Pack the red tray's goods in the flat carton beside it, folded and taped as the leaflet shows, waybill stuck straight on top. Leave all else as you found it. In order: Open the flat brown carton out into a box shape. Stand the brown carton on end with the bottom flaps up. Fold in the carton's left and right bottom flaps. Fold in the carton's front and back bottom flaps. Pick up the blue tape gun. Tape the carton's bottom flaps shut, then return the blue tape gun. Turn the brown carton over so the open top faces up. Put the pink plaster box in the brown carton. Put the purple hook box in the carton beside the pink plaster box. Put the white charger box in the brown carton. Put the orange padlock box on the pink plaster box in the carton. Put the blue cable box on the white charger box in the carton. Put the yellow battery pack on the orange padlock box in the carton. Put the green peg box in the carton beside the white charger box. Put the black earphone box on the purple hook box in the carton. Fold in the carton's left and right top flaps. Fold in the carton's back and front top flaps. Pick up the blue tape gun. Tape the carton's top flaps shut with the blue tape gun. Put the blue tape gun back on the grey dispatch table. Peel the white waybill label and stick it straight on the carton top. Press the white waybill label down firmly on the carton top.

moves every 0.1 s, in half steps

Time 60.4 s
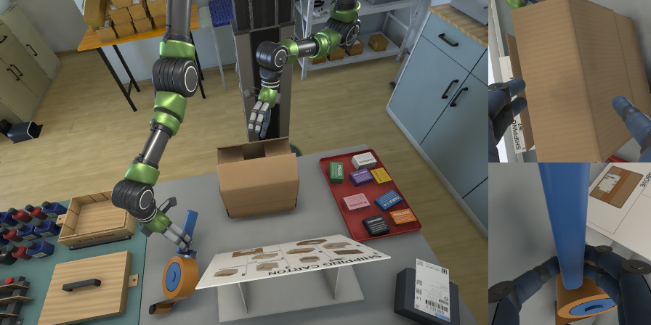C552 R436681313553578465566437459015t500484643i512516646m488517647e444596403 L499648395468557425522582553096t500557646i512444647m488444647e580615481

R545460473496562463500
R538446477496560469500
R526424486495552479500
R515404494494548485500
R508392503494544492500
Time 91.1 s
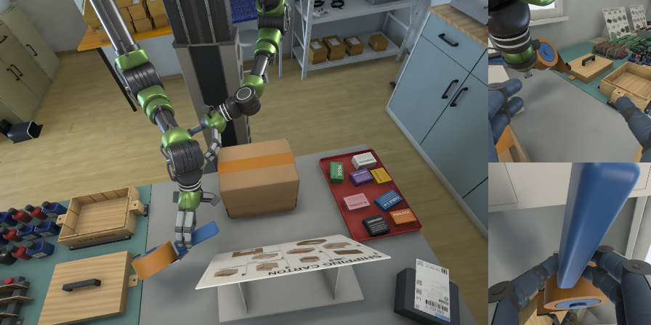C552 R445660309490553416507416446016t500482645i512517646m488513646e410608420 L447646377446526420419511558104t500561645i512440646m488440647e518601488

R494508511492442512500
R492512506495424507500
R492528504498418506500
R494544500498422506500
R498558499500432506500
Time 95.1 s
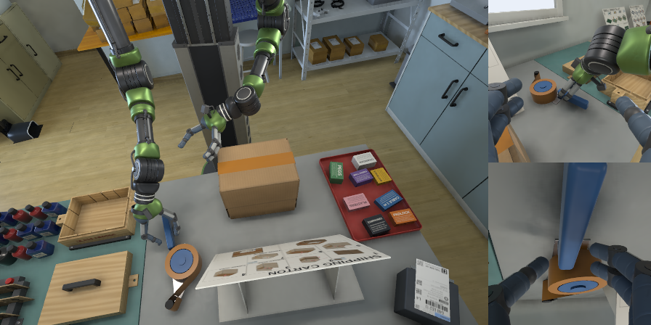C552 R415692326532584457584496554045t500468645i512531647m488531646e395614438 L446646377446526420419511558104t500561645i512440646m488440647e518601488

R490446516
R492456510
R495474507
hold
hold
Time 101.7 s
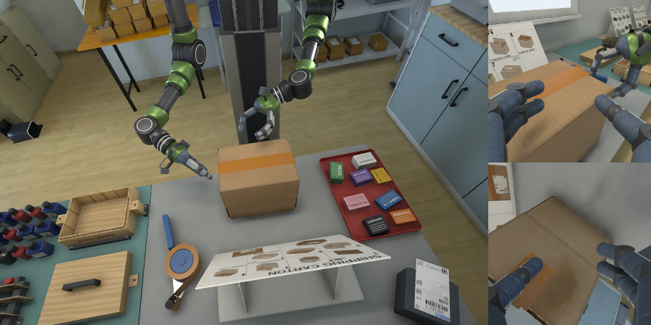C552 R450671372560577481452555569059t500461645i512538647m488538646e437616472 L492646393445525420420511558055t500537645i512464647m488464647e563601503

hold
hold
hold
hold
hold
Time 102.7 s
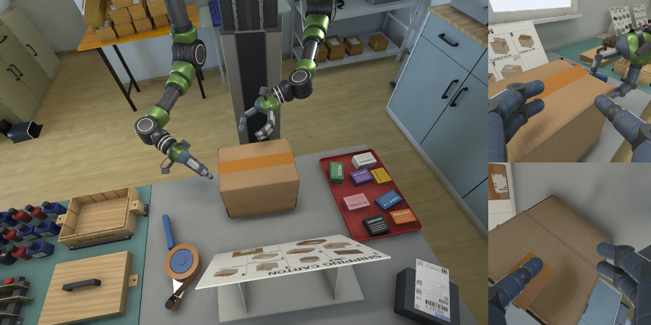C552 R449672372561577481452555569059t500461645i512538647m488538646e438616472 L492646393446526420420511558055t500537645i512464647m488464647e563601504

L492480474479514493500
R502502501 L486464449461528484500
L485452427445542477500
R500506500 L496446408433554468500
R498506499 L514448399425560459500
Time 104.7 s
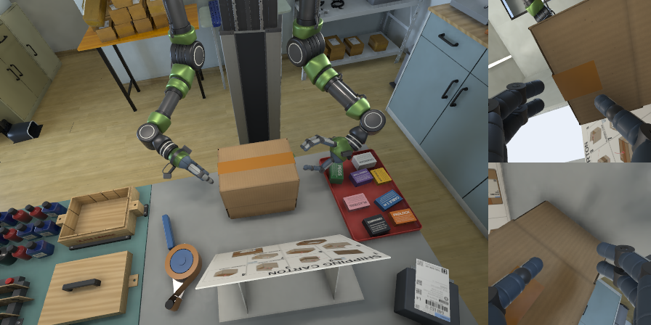C552 R449678372561577481453555569059t500461645i512538647m488538646e437616470 L536665374403493478505587450055t500537645i512464646m488464647e544616458

R499504502 L488576492462486518500
L491546495477488511500
hold
L497508501
hold
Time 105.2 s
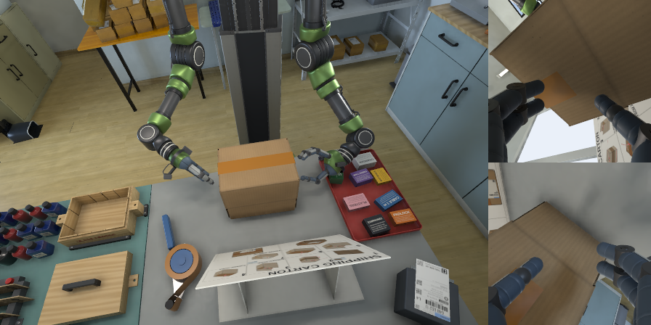C552 R449679372561577481452555569059t500461645i512538647m488538646e437616470 L535675373405480474501576435055t500537645i512464646m488464647e549615451

hold
hold
R508500501 L491500501
R518500504 L480498502
R528498505 L470498500
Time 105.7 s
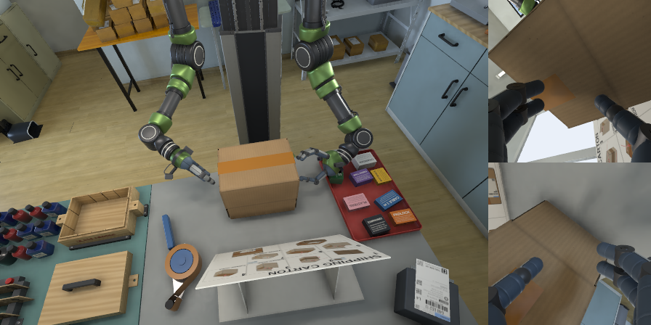C552 R450679372561577481452555569059t500461645i512538647m488538646e437616470 L533675373405480474501576436055t500537645i512464646m488464647e549615452

R533498507 L465498498
R530494504 L466494499
R524488504 L473488499502500501500
R516478503 L483480500506500502500
R511472506t500498501 L489472502514502503500
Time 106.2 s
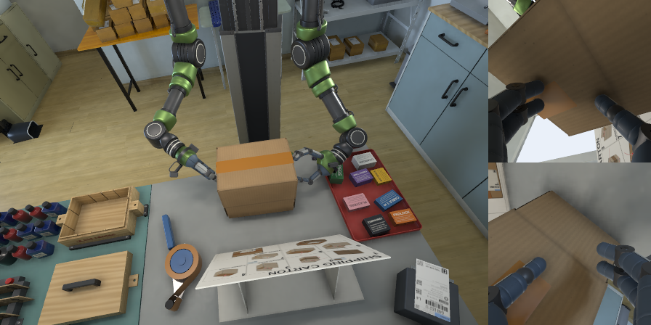C552 R455677372560577480453555569055t500466644i512538647m488538646e438616473 L528673372405480474501578437056t500537645i512464646m488464647e547616455

R511466506t500495501 L490464505530500504500
R510464508t500493502 L492462506545500505500
R510468508t500490502 L494464506557500507500i500500501
R510472508t500489502 L494468506565500508500
R510480508t500488501 L492476506569500509500t500500501
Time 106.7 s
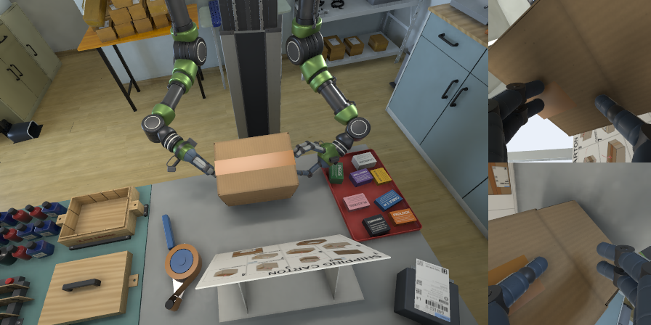C552 R455670372560577480453555569054t500466645i512538647m488538646e439615475 L528666373406488468499594467056t500537645i512464646m488464647e543615461

Rt500487501 L492484506571500508500
R509498510t500487501 L492494506571502510500
R511508510t500487501 L491504507571502510500i500499501
R513518511t500487501 L492512506571500510500
R513528511 L492522506571500508500
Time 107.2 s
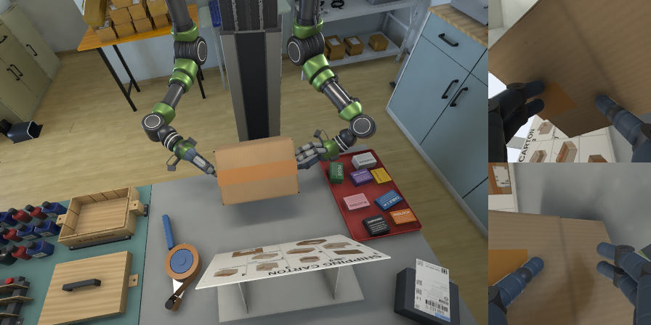C552 R455671373560577479454555570059t500462646i512538647m488538646e439615476 L529667373407500464493598517056t500537645i512465646m488464647e544615460

R513536511t500488500 L492530506571500508500
R513544511 L492540506571502508500t500499501
R513552511 L490548505571500508500
R511558510 L490554503569500507500
R512558508 L489554502561500506500
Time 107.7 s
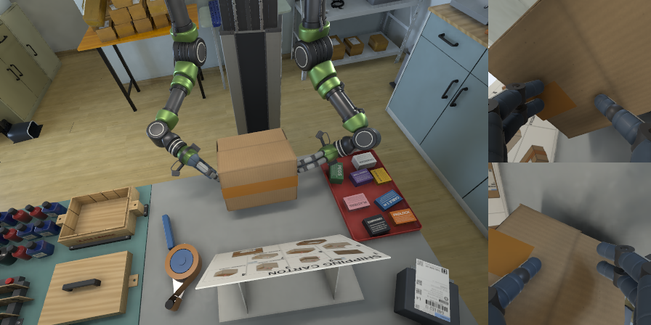C552 R455680374561577479454555570061t500459645i512538647m488538646e438615475 L529676374406512467488578561056t500537646i512464646m488464647e549615451

R512556508 L489552502551500505500
R510548508t500491501 L490544503535502504500
R508538507t500492501 L492536504t500500499
R502524505 L495524502510500501500i500499502
R496514505 L501514503504500499500
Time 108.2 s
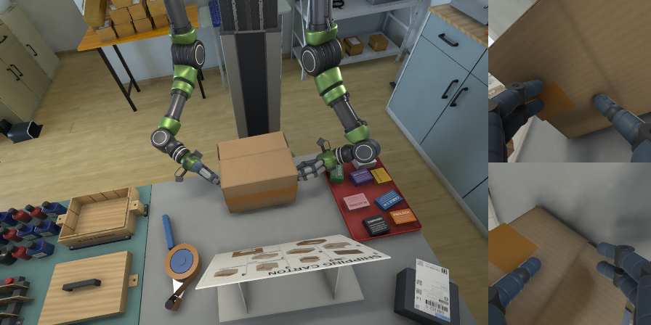C552 R455688374561577480454555570062t500458646i512538647m488538646e437616471 L530684374406515470486564575056t500536645i512463647m488464647e553614442

R484506503t500493500 L513506505t500501500
R474500502t500495500 L525500507i500502501
R467496497t500501500 L532496505i500502500
R469494498t500506500 L530494504i500501499
R479496499t500507499 L520496503
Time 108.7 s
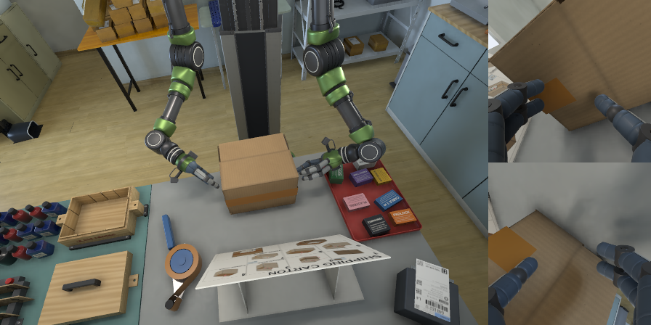C552 R450688374561577481453555569065t500456646i512538647m488538646e436616468 L534684375406516470487564576056t500537645i512464648m488464647e555614440

Rt500506499 Li500500499
hold
hold
hold
R497496501 L499496502490498499500
R498494499 L499496502475498498500
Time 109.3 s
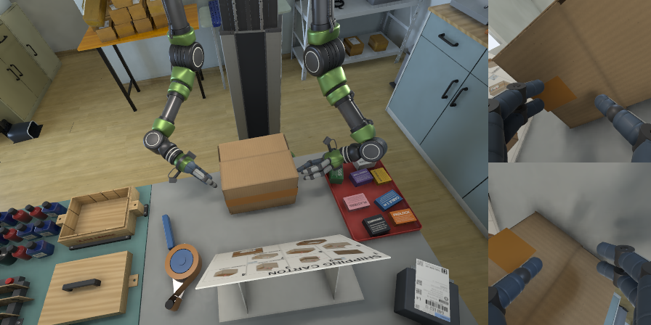C552 R449688374561577481452555569060t500461645i512538647m488538646e436616468 L535684375406516470487566574056t500537645i512464647m488464647e555614440

R499492497 L499494504453494494500
R499490497500498500500 L499492504433492492500
R499488496 L498490506415490489500
R499484496 L499488504405488488500
R498484493500498500500 L499488504398488488500
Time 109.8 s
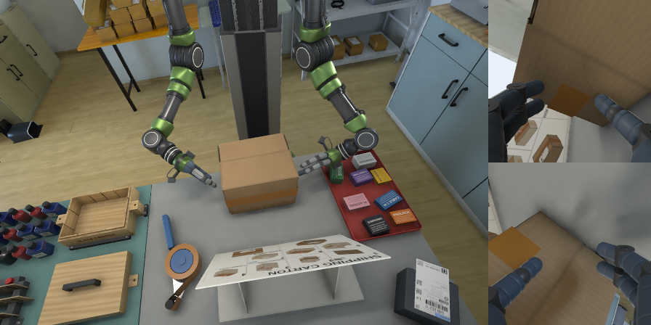C552 R449686373561577481452555569060t500461645i512538647m488538646e436616468 L535682375409502460489595530056t500537645i512464647m488464647e549615451

R498484493 L499488504396486487500
R498484493500498500500 L499490502401486487500
R499486496500498500500 L499492502409486487500
R499488496 L499494502429490490500
L499496502448492492500
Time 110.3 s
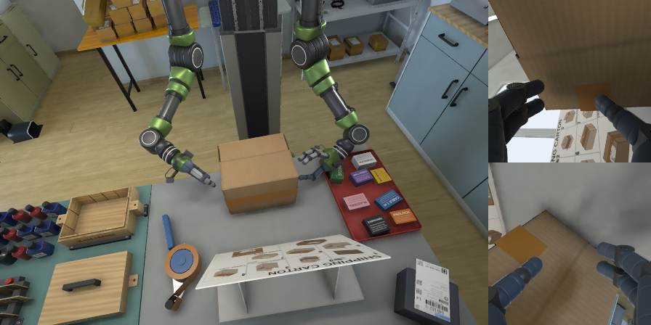C552 R449683371561577482451555568060t500461645i512538647m488538646e436616467 L535679375411482458496594466056t500537645i512464647m488464647e546616456

L500496500470494496500
hold
R499498502
L499500504498500499500
hold
hold
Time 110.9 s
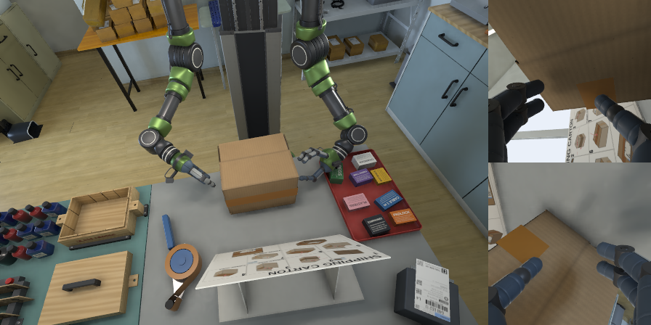C552 R449683371561577482451555568060t500461645i512538647m488538646e436616467 L535679375412479458499590457056t500537645i512464647m488464647e546616456

hold
R508498503 L494498500
R516498503 L484498499
R528498505 L471498498
R534498505 L465498498
R532494507 L467494497
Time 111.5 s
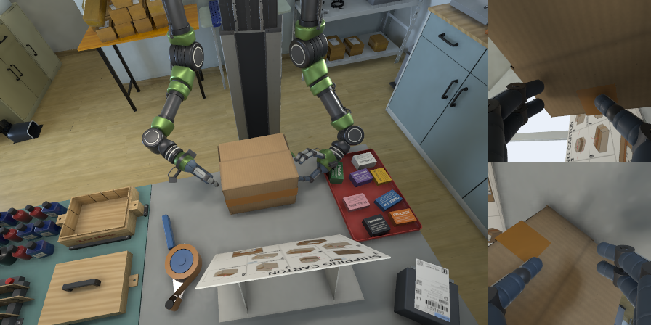C552 R453683371561577482451554568060t500461645i512538647m488538646e436616468 L531679374412479458498590457056t500537645i512464647m488464647e545616457

R525490507 L473490499502500501500
R516480503 L484480499506500502500
R511474504 L489474500514502503500
R510470501t500495501 L490468499530502504500
R510472501t500492501 L492466499544502507500
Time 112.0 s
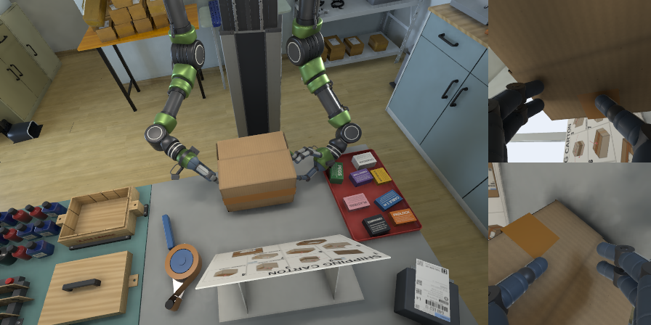C552 R455679371561577481452555568054t500467644i512538647m488538646e437616471 L529675374412481457498593464056t500537645i512464647m488464647e543615461

R511476500t500491502 L493470495556500509500
R511482498t500489502 L494474492564500510500
R511488493t500488502 L493482489569502509500t500499501
R511494491501498498500t500487502 L494488487571502510500
R513502492t500487501 L494496485571502510500
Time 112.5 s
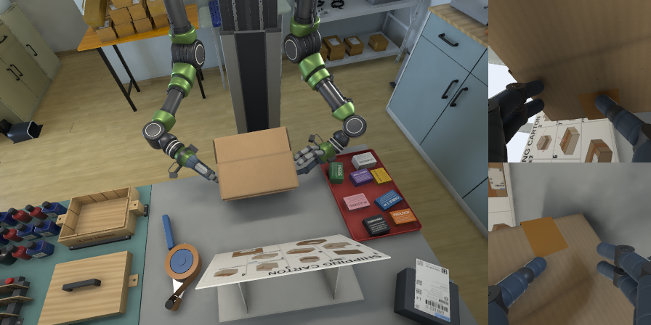C552 R455675369561577481452555569056t500465645i512538647m488538646e437616471 L529671372412497452493599507056t500537645i512464646m488464647e542615464

R513510494500498500500t500487501 L493504483571502510500
R515520494 L493514483571502510500i500501500
R515526494t500488500 L493520483571502510500
R515534493 L493528483573502510500t500500501
R513540494500496500500t500488500 L493536483573502510500
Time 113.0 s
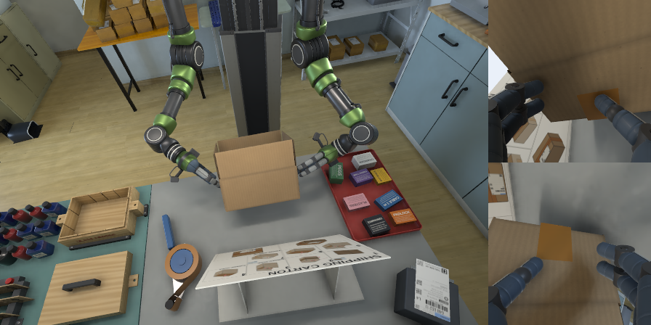C552 R456678367561577480453555569060t500461646i512538647m488538646e436616468 L530674368412515456487583554056t500537646i512464646m488464647e547616454

R515548494 L491542484571502510500i500501501
R514554496 L490548486569502507500
R513554498500496500500 L491548489561502506500
R512552502t500491501 L490548492551500505500
R511544504 L491540497535500504500i500501502
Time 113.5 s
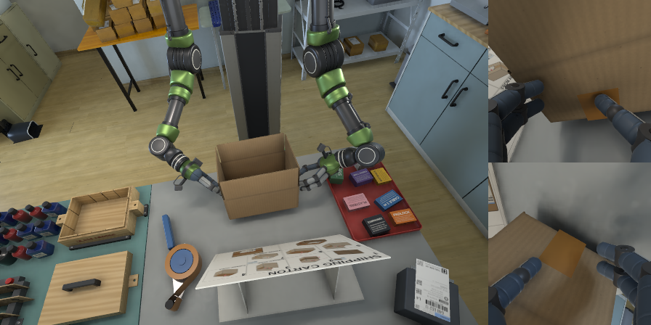C552 R456688365561576479454555570061t500460645i512538647m488538646e435615462 L530684365410528467484550585056t500537646i512464646m488464647e555613436

R508534507 L492532499521500501500
R504524506t500492500 L496522501
R496514505t500492500 L501514503
R486506504 L513506506
R475500500t500494500 L525500507t500500499
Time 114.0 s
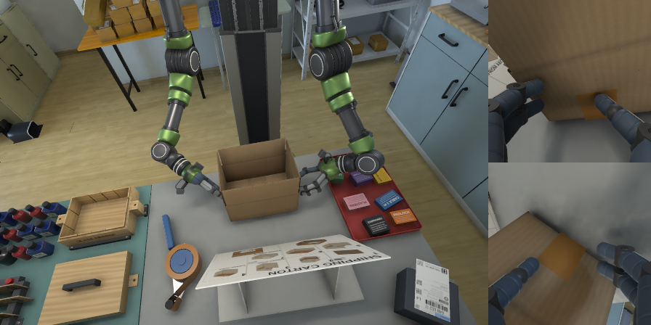C552 R456693365562576480454555569066t500455646i512538647m488538646e434615459 L531689365410530469483542589056t500537646i512464648m488464647e558611430

R467496497t500499500 L532496505i500501500
R469494498t500506500 L530494504i500500499
R479496499t500508500 L520496503
L511496504
R495498502
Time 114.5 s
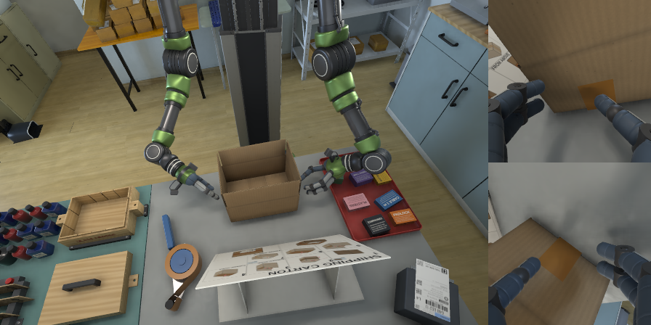C552 R451693365561577481453555569062t500459646i512538647m488538646e432615457 L536688366410531469484542589055t500537645i512465647m488464647e560611429

hold
hold
hold
hold
L506498502499492491500t500504500i500496500m500496500
L514498503498480480500
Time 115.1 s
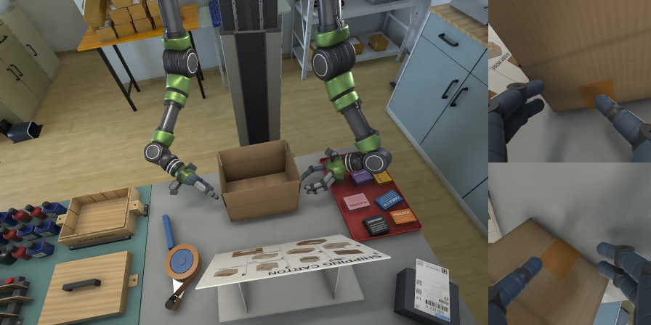C552 R450693365561577481453555569060t500460646i512538647m488538646e432615457 L537688366410531468484542589056t500537645i512464647m488464647e559611430

L528498505502460465500
L540494507508440454500
L552490508517420451500
L559490508527408454500
L566490504534400463500
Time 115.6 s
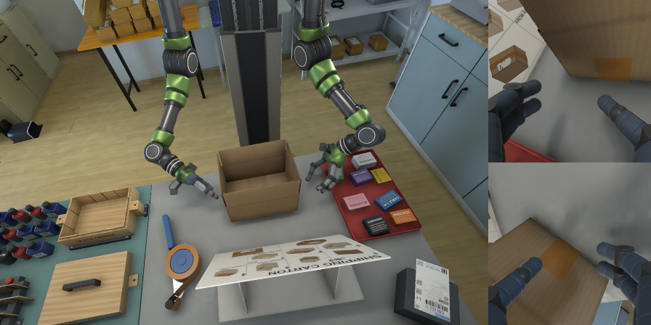C552 R450693365561577481453555569060t500460646i512538647m488538646e432615457 L546688366444558441461543581063t500540645i512461647m488461647e547616455

L569492503537394473500
L570494501538390483500
L571494502537388492500
L570494501536388500500
L570496501534388505500
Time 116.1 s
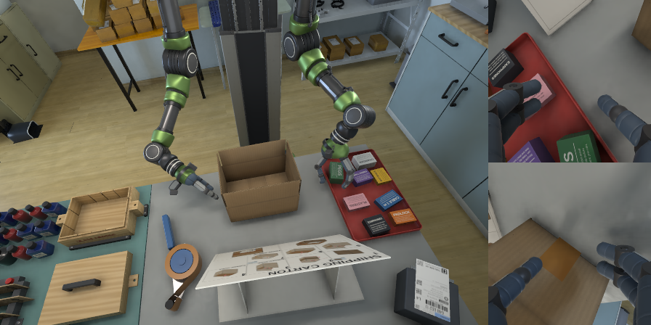C552 R450693365561577481453555569060t500460646i512538647m488538646e432615457 L562688366501580440416533543063t500540645i512461647m488461647e541615467

L570496499530386511500
L569498496526386516500
L569498496523386521500
L566498498521386526500
L565496497517388529500
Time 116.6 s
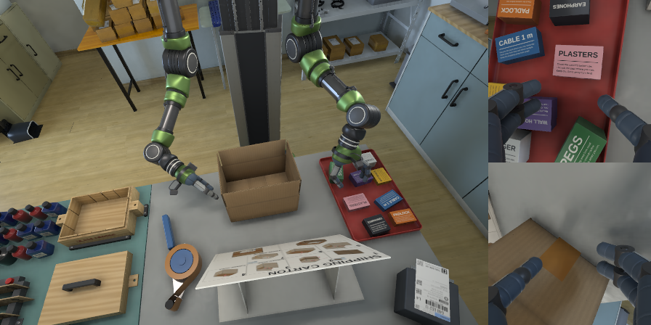C552 R450693365561577481453555569060t500460646i512538647m488538646e432615457 L577688365528592471406520472063t500540645i512461647m488461647e543615463

L564496499512388532500
L564498499509388535500
L564498499506388538500
L564498499505390540500
L561498500503392541500
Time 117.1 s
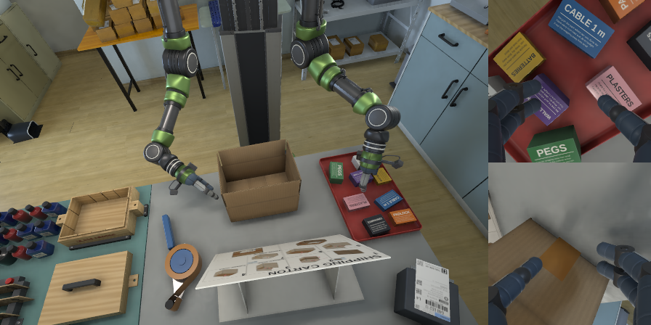C552 R450693365561577481453555569060t500460646i512538647m488538646e432615457 L590688365515599498451506413063t500540645i512461647m488461647e547616455

L559498501498396542500
L555498500497402539500
L546498503497420533500
L534498501498442523500
L518498502498466512500
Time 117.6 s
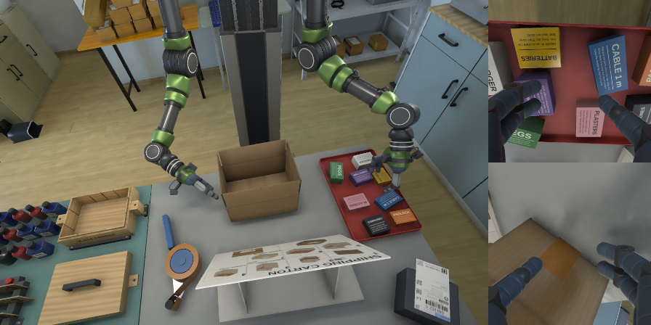C552 R450693365561577481453555569060t500460646i512538647m488538646e432615457 L600688365489599499513500401063t500540645i512461647m488461647e551615450

L508498501498484506500
hold
L499498502
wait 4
L499498504
hold
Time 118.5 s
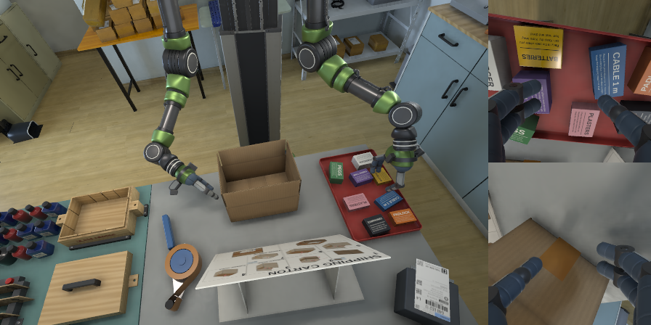C552 R450693365561577481453555569060t500460646i512538647m488538646e432615457 L601688365486599497520500402063t500540645i512461647m488461647e551615450

hold
hold
B501499500
B506493500
B515481500
B524469501
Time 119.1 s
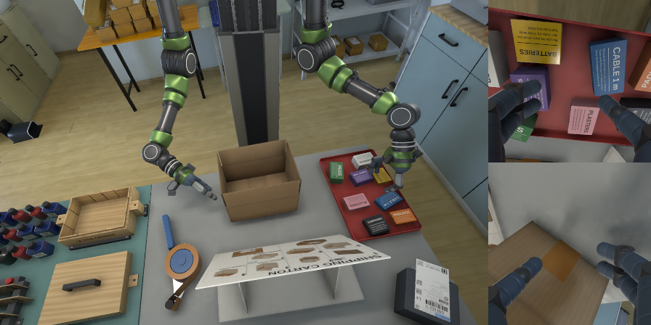C552 R448692363561577481452555568060t500460646i512538647m488538646e428615454 L598688364486599497520500402063t500540645i512461647m488461647e547615447

B529463501
B529463500
B524470500
B515482500
hold
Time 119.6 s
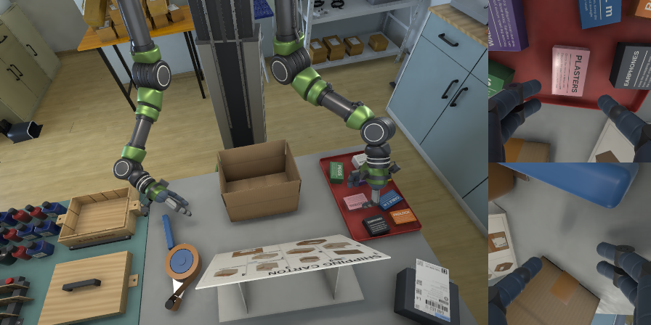C552 R427694350562576481453555569060t500460646i512538647m488538646e410615443 L577687351487599498520500402063t500540645i512461647m488461647e529615436

hold
hold
hold
hold
hold
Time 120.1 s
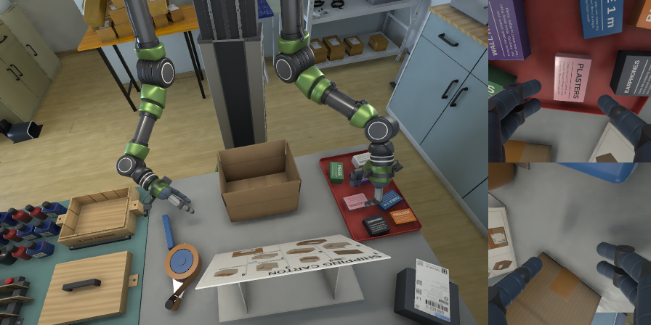C552 R430693351561577481452555569060t500460646i512538647m488538646e411615443 L580688352486599497520500402063t500540645i512461647m488461647e530615436

hold
hold
hold
hold
hold
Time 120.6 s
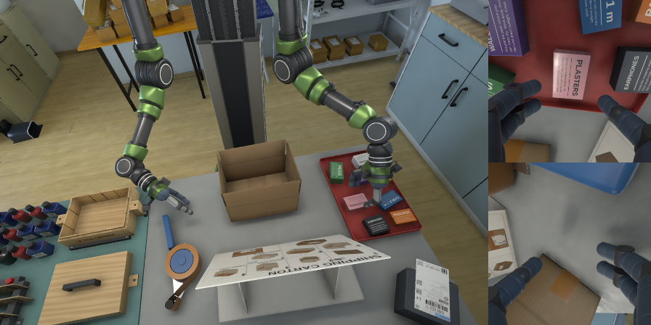C552 R429693351561577481452555569060t500460646i512538647m488538646e411615443 L579688352486599497520500402063t500540645i512461647m488461647e529615436

hold
hold
L499508502
L499520502
L501536504
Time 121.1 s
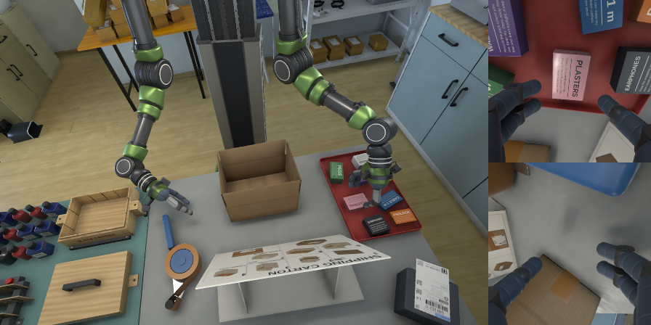C552 R429693351561577481452555569060t500460646i512538647m488538646e411615443 L579689352486599497520500402063t500540645i512461647m488461647e530615436

L499550502
L499556502
L499554502
L499542502
L499528502t500496500i500504500m500504500
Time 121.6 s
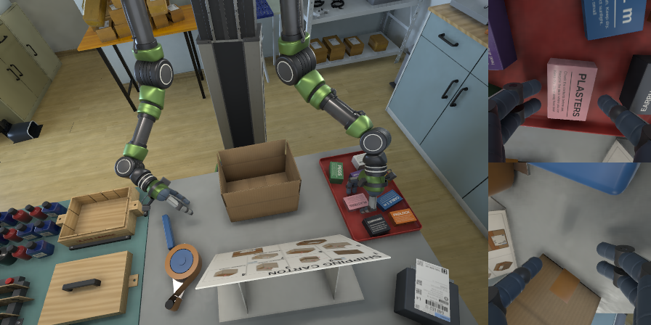C552 R429693351561577481452555569060t500460646i512538647m488538646e411615443 L579700352486599497520500402063t500540645i512461647m488461647e532615434

Lt500495500i500505500m500505500
Lt500495500i500505500m500505500
Lt500495500i500505500m500505500
Lt500495500i500505500m500505500
Lt500495500i500505500m500505500
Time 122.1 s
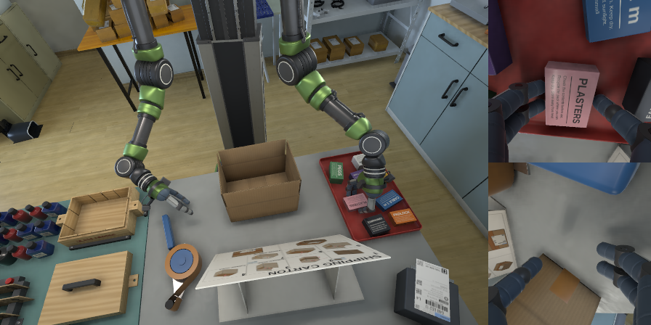C552 R429693351561577481452555569060t500460646i512538647m488538646e411615443 L579701352486599497520500402050t500534645i512467647m488467647e532615433

Lt500492499i500507499m500507499
Lt500483495i500513497m500513497
L499496502t500477492i500518495m500518495
L499488502t500481494i500515496m500515496
L497472503t500483496
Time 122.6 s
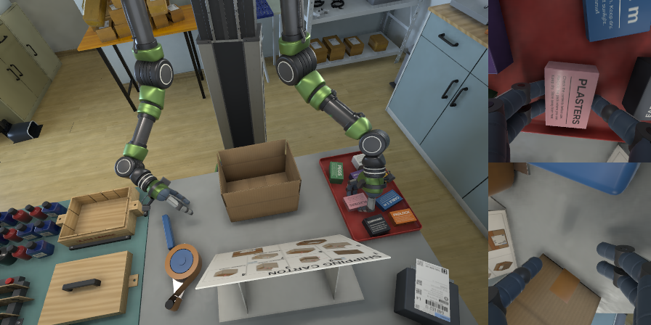C552 R429693351561577481452555569060t500460646i512538647m488538646e411615443 L579701352486599497520500402044t500530644i512469647m488469646e532615433

L490446503500502500500t500486497i500514497m500514497
L482420504500508500500t500487497i500513497m500513497
L467398510500516500500t500488498i500512498m500512498
L451384513500524500500i500511498m500511498
L435380516500530500500t500488498
